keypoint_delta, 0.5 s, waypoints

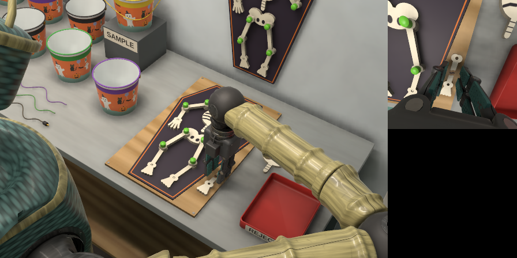R 111 1015 877, -1 100 0, 78 1 -62, 28. Camera 1057, 3 70 71, 100 -5 0

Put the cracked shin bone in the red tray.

R499515500
